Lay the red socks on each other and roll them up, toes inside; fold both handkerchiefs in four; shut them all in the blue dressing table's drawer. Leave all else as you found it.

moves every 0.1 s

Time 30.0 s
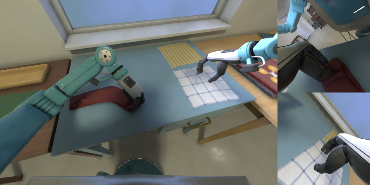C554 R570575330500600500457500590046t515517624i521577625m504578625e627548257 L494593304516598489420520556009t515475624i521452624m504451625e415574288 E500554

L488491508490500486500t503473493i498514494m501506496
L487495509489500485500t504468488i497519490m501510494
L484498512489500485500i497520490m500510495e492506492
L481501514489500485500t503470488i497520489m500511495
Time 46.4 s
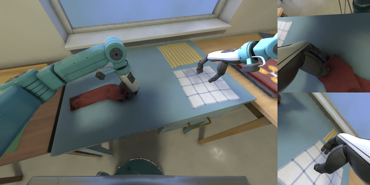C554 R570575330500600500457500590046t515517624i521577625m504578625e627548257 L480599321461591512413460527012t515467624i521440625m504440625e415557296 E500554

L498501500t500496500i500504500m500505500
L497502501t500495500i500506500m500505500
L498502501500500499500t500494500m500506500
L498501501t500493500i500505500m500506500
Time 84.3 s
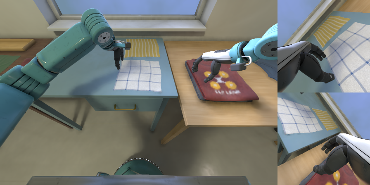C554 R565576333500600500462501592056t515512624i521582625m504583625e625550261 L472579356500600498495498400058t515489624i521417625m504417625e412554295 E500554

R469509519500510500500 L499517505
R469510519500510500500 L500516505e499504498
R467510519500510500500 L500517505
R465511520500511500500 L499518505
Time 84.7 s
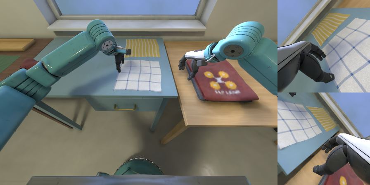C554 R551581341500600499476501597057t515511624i521583625m504583625e614557275 L471586358500600498495498400058t515489624i521417625m504417625e412557294 E500554

R464511521500511500500 L500519504
R463511522500511500500 L500518504
R462511522500512500500 L500517504
R461513523500512499500 L500516504
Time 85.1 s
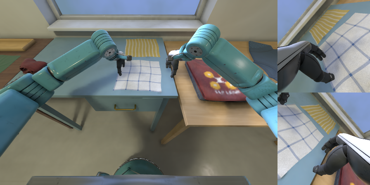C554 R535585350500600498493502600057t515511624i521583625m504583625e598561288 L471594359500600498495498400058t515489624i521417625m504417625e412560293 E500554

R461515523500512499500 L500515503
R469522520500509500500 L500514502
R481530516501506500500e479509506 L500512502
R492531511 L500510502
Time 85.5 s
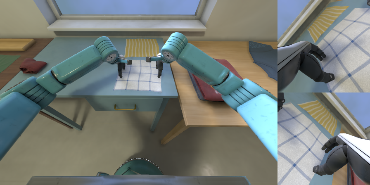C554 R524595357501600498505502600057t515511624i521583625m504583625e583564294 L471599360500600498495498400057t515489624i521417625m504417625e413563293 E500554

R498527507 L500508502
R500517503 L500507501
hold
hold
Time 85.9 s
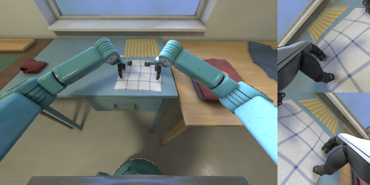C554 R524600359500600500505500600057t515511624i521583625m504582625e582567294 L471600361500600500495500400056t515489624i521417625m504419625e413563293 E500554

Rt500503500i500498500m500499501 L500506498t500498500i500502501m500500501
R500506498t500507500i500494500m500496501 L500506497t500495500i500505501m500504501
R500506496 L500506497i500505500
Ri500495500m500496500 L500506496t500495500m500505500
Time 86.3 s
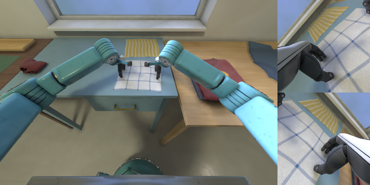C554 R524599358500600500505500600049t515515624i521578625m504580625e582567294 L472599361500600500495500400050t515486625i521420626m504421625e412564292 E500554

R501507496t500504500i500495500m500495500 L499506495t500496500i500505500m500505500
R501507496t500504500 L499506495t500496500i500505500m500505500
R501506495t501504500i500496500m500496500 L499506496t500496500i500505500m500504500
R501506495t501504500i500496500m500496500 L499506496t500496500i500505500m500504500
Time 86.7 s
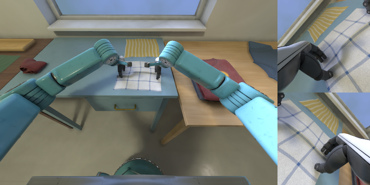C554 R524599357500600500505500600041t515519624i521575625m504575625e582567293 L471599359500600500495500400041t515481624i521423625m504426625e412564292 E500554

R501506496t501504500i500496500m500496500 L499506496t500496500i500505500m500504500
R501506496t500503500i500496500 L499506495t500496500i500505500m500504500
R501506495498500500500t500503500i500496500m500496500 L499506495t500496500i500505500m500504500
R501506495t500503500i500496500 L499506495t500496500i500505500m500504500
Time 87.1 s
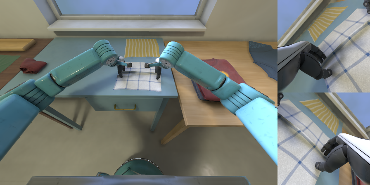C554 R524599356500600500505501600034t515523624i521574625m504571625e583567293 L471599358501600500495500400032t515476624i521427625m504431625e411564291 E500554

R501506495t500503500i500495500m500496500 L499506496t500496500i500505500m500504500
R501506495t500503500m500496500 L499506496t500496500i500506500m500504500
R500506495t500503500i500495500m500496501 L499506495t500496500i500506500m500504500
R500506495i500495500m500496501 L499506495t500496500i500506500m500504500
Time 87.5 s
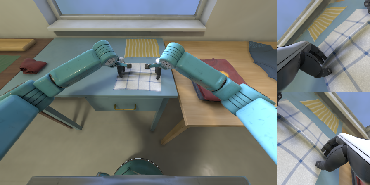C554 R523599354500600500505500600027t515527624i521571625m504566625e583568292 L471599357501600500495500400023t515471624i521431626m504435625e410564291 E500554

R500507495t500503500i500495500m500496500 L499506495t500496500i500506500m500504500
R501507495t500503500i500494500m500495500 L499506496t500496500i500506500m500504500
R500507495t500503500i500494500m500495500 L499506496t500496500i500506500m500504500
R500507495t500503500m500495500 L500506496t500496500i500507499m500504500
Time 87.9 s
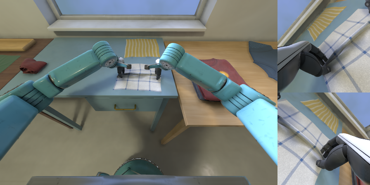C554 R523599353500600500505500600019t515530624i521568626m504561625e584568292 L471599355501600500495500400013t515467624i521436626m504440625e410565291 E500554

R500507495t500503500i500493499m500495500 L500507495t500496500i500507499m500504500e498499499
R500507495t500503500i500493499m500495500 L500506495t500495500i500506500m500505500
R499507496t500503500i500493499m500495500 L500506497t500496500i500504500m500504500
Rt500503500i500495500m500495500 Lt500496500i500505500m500504500
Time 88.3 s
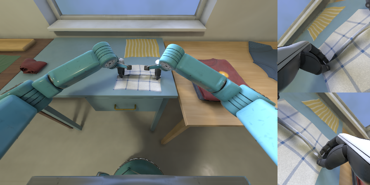C554 R523600352500600499505501600009t515534624i521560625m504554625e584568292 L472599355500600499495499400003t515462625i521443626m504445625e409564291 E500554

Rt500503500i500496500m500496500 L501506499t500495500i500506500m500505500
R500505499t500503500i500496500m500496500 Lt501494500m500505500
R499502498t500503500i500495500m500496500 L501502498t501497500i500500499m500505500
R499498498t500504500m500496500 L501498498t501498499m500506499
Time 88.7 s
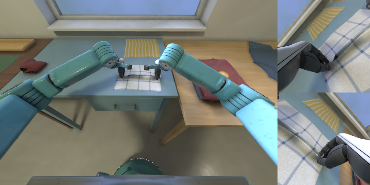C554 R523599352500600499505501600001t515536624i521556625m504550625e583568292 L472599354500600499495499400001t515462626i521444626m504448626e410564291 E500554

R499492499i500495500m500496500 L501493499t502485495i499511496m500505497
R499486500t500504500i500495500 L501487500t502474489i499519493m501507495
R499483500t500505500i500495500 L501483500t503467484i498523491m501509494
R500482500t500506500i500494499 L500482500
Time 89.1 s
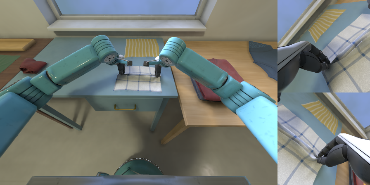C554 R522594352500600498505502600000t515538625i521553626m504548626e583566293 L472594354500600498495498400000t515457624i523449625m504450625e410562292 E500554

R500480500t500507499i500494498 L500481500
R500480500t501510497i500493497m501496498 L500480500i496520490
R500487500t502522491i498486494m501492496 L501487500
Rt504532485i497479490m502488493
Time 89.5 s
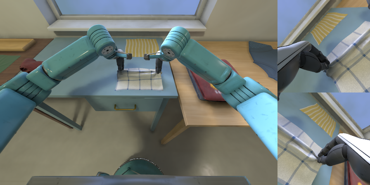C554 R522587352500600498505502600000t514539625i520551626m503548626e582563295 L473587354500600498495498400000t513456624i522449626m504450625e411559293 E500554

Rt505534483i497477489 Li497520490
L499500500
hold
Rt505532484 L500500500
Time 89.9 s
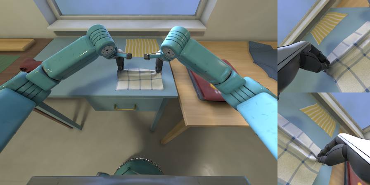C554 R522587352500600498505502600000t514540625i522549625m502547625e582563295 L472587354500600498495498400000t513456624i522449626m504450625e411559293 E500554

Rt505533484
R500498502 L500498502
R500488510502499500500e499490504 L500488509502499500500
R501478519503498500500e497483507 L501477517503498500500
R501473524504498500500e495481509 L501470522504498500500
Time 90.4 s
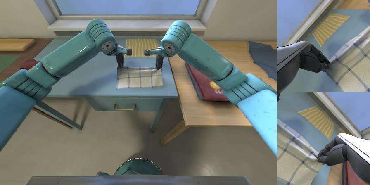C554 R522583356500600500503500600000t514540625i522549625m502547625e581559296 L472582357500600500497500400000t513456624i522449626m504450625e412556295 E500554

R501471526504498500500 L501469524504498500500
R501471529505497500500 L500471527505497500500
R501474532505497500500 L500475530506497500500
R500486536506498500500 L499487535507499500500
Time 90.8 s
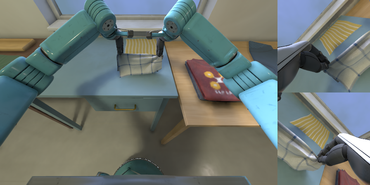C554 R522571368500600506500494600000t514540625i522548625m502547625e577552300 L472570369500600507500507400000t513456624i522449626m504450625e418549299 E500554

R499499536506500500500 L499501534506500500500e511494504
R499511522506500500500 L499513517505500500500
R499516503505500500500 L499517496504500500500
R500514484 L499514479503500500500
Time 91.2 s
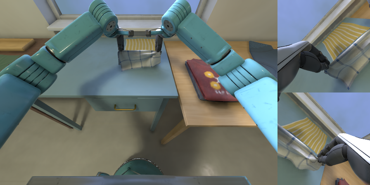C554 R522573377500599513499487599000t514540625i522548625m502547625e575552300 L472573376500599513500513401000t513456624i522449626m504450625e419549299 E500554

R500508473502500500500 L500508471502500500500
R500507466503500500500 L500506466503500500500
R500508464504500500500e520513489 L500508465504500500500
R500511463506500500500e520514487 L499512464506500500500
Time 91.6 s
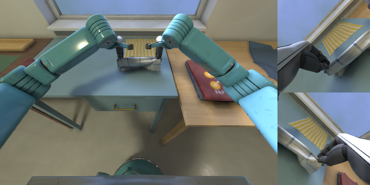C554 R522576364500598518499482598000t514540625i522548625m502547625e582558297 L472576363500598519500519402000t513456624i522449626m504450625e411555295 E500554

R500514464508500500500 L499515464509500500500
R500519465511500500500 L499519465511499500500e482518484
R500522466513500499500 L500522467513499500500e484520483
R500525468514500499500 L500525469514500500500e486522482
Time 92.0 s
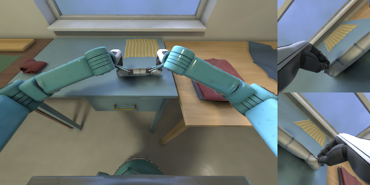C554 R522583350500594533499467594000t514540625i522548625m502547625e590567289 L472584349500594534501534406000t513457624i522449625m504450625e404564288 E500554

R500526470514500500500 L500526471513500500500
R500526474513500500500 L500525475512500500500
R500525477512500500500 L500524478512500500500
R499522481510500500500 L500522481510500500500
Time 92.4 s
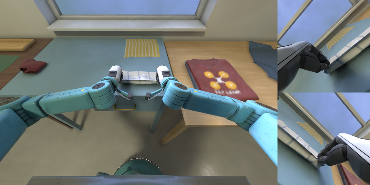C554 R522593340499586551499449586000t514540625i522548625m502547625e595576280 L472593339500586551501551414000t513457624i522450625m504450625e400573280 E500554

R499518485508500500500e503511488 L500518485508500500500
R500511491 L500510492505500500500
hold
R501502500500500500500
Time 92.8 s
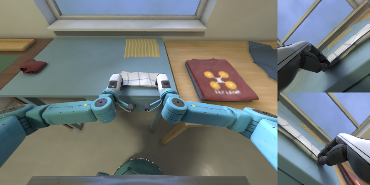C554 R522598336499582558499442582000t514540625i522548625m502547625e596579277 L472598335500582558501558418000t513457624i522450625m504450625e399577277 E500554

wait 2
R500502500
hold
L499501501
hold
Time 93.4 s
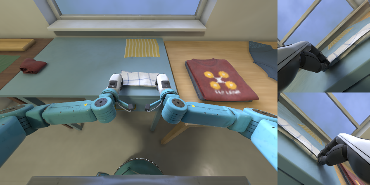C554 R522598336499581558500442581000t514540625i522548625m502547625e596580277 L472598335500582557501557418000t513457624i522450625m504450625e399577277 E500554

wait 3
Rt505533484m503490494
Rt504519491i498493496m502499497 L500500500t504484492i498508495m501500498
Rt502491499i500516501m501519501 Lt502511500i499485501m500485501
Rt501473500i500530501m499535502 Lt502527501i500468501m500472501
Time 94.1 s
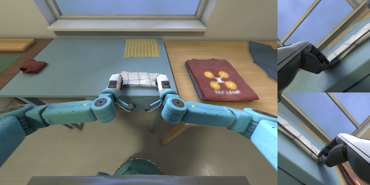C554 R522598336499582558499442582002t514539623i521555625m503556625e596580277 L472598335500582557501557418002t514459623i521443625m504442625e399577276 E500554

Rt502469500i499530500m501529501 Lt502535501i500472500m500469500
Rt500472500i499522499m501515499 L500499500t501529501i500479499m500480500
Rt500474500i500511499m501508498 Lt500526500i500492499
Rt500474500i500504500 Lt500525499i500497500
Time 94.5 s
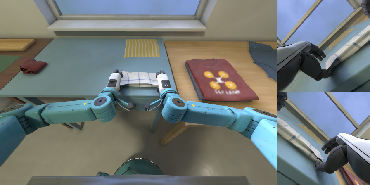C554 R522597336499581558500442581044t516523623i521583625m504581625e596579277 L472597336500581558501558419045t516477623i521417625m504417626e399577277 E500554

Rt500473500m500504500 Lt500526499
Rt500473500 Lt500527499
Rt500474499 Lt500526499
Rt499474499 Lt500525499
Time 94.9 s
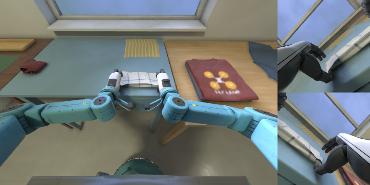C554 R522596337499581559500441581051t516517623i521583625m504583625e596579278 L472596336500581558501558419052t516484623i521417626m504417626e399576277 E500554

Rt499473499 Lt499525499
R500508498t499473499 Lt499525499
R500508497498500499500t499473499 L501508496498501501500t499525499
R500504493496500499500t499473498 L500503493496501501500t499525498
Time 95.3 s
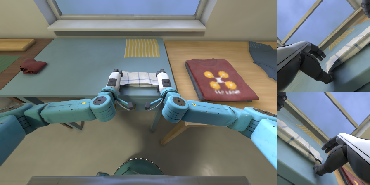C554 R522595336499581558500442581053t516515623i521583625m504583625e596579278 L472595336500582558501558418055t516486623i521417626m504417626e399576277 E500554

R499498490493500499500 L500498490493500501500
R500489495489500499500t499476497 L500490494489500501500t499521498e502490510
R500482504486500499500t499484497 L501482503486500501500t499514498e504483515
R500475518484499499500t499498499 L500475518485500501500t500499500e507477519
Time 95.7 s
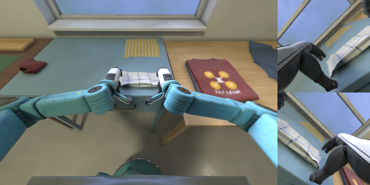C554 R522590335500590544500456590076t515492621i521583625m504583625e594576281 L472590334499590543501544410076t515508622i521417626m504417626e400572281 E500554

R500473528482499500500t500513503 L500473528483500500500t500488503e510474521
R500475537481500500500t500516503 L501475537481500500500t500485503
R500476542482500500500t500515502 L501476542481500500500t500487502
R500482547484500501500t500508501 L501482547483501500500
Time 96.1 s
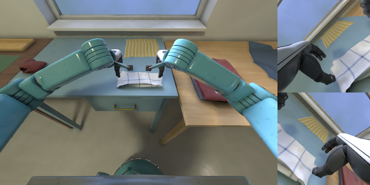C554 R522580350500598519499481598060t515508624i521583625m504583625e588566291 L472580349499598518501518402061t515492625i521417626m504417626e406562290 E500554

R500488552486500501500 L501489552486500499500
R500494557487500500500 L501494556487500499500
R500497555489500500500t500501500e469473518 L500497554489500500500
R501499535494500500500 L500499535494500500500
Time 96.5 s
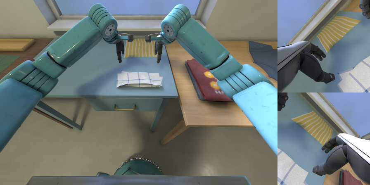C554 R522578371500600500499500600058t515510625i521583625m504583625e575555299 L472577370500600499501499400058t515490625i521417626m504417626e419552298 E500554

L500500513
hold
R500501500
hold
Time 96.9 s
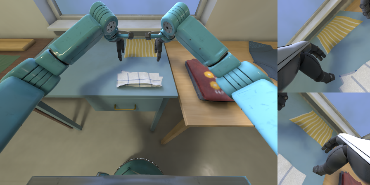C554 R522578372500600500499500600058t515511625i521583625m504583625e573553301 L472577371500600500501500400058t515490625i521417626m504417626e421551299 E500554

hold
R500500500 B501500500
B508500500
B520498499
B535497499
